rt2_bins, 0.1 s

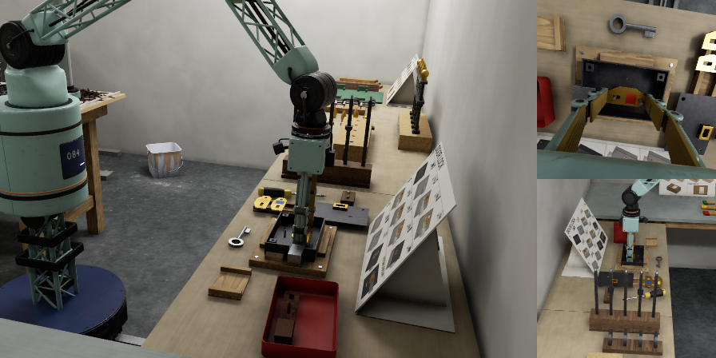R 934 -242 815, 0 0 -100, 0 100 0, 90. Base. Camera 1087 -1349 1362, -20 91 -35, 97 23 4

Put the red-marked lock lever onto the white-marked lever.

0 128 128 128 128 128 128 105 128 128 128
